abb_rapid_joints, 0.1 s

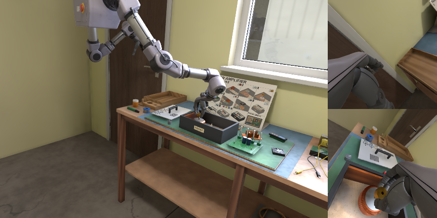R joints 21 24 58 60 -86 -99, 458 -384 91, 1 0 -100, 14 99 1, 24, tips 15 27 124, 22 65 125, 5 66 125, -12 42 56, -28 41 51. L joints 3 19 133 15 -97 13, 440 320 353, 0 0 -100, -100 0 0, 96, tips 15 12 123, 26 -105 124, 5 -106 125, -16 -106 122, -40 -102 103. Torso joints 656. Base. Camera -432 -1283 536, 55 77 -32, 83 -56 7
T_ROB_R: MoveAbsJ [21.2,24.4,58.2,60.2,-86.1,-99.0], vmax, fine, tool0;
T_ROB_R: g_MoveTo 23.9;
T_ROB_R: Set_thumb [14.6,26.7,123.9];
T_ROB_R: Set_index [22.1,65.3,125.2];
T_ROB_R: Set_middle [5.0,66.1,125.1];
T_ROB_R: Set_ring [-11.7,42.4,56.2];
T_ROB_R: Set_little [-27.8,40.6,50.8];
T_ROB_L: MoveAbsJ [2.7,18.8,132.6,15.5,-96.7,12.7], vmax, fine, tool0;
T_ROB_L: g_MoveTo 96.0;
T_ROB_L: Set_thumb [15.0,12.0,123.1];
T_ROB_L: Set_index [25.9,-105.5,124.4];
T_ROB_L: Set_middle [5.0,-106.2,125.3];
T_ROB_L: Set_ring [-16.1,-106.3,121.7];
T_ROB_L: Set_little [-39.7,-102.0,103.2];
Set_torso [655.6];
Set_base [0.0,0.0,0.0];

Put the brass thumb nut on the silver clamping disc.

T_ROB_R: MoveAbsJ [22.0,23.9,55.7,59.7,-85.3,-100.5], vmax, fine, tool0;
T_ROB_R: g_MoveTo 9.3;
T_ROB_R: Set_thumb [16.3,43.0,119.2];
T_ROB_R: Set_index [21.1,56.8,122.5];
T_ROB_R: Set_middle [5.0,57.4,122.1];
T_ROB_R: Set_ring [-11.6,42.4,56.1];
T_ROB_R: Set_little [-27.7,40.7,50.8];
T_ROB_L: Set_index [25.9,-105.4,124.4];
Set_base [0.1,-0.2,0.0];
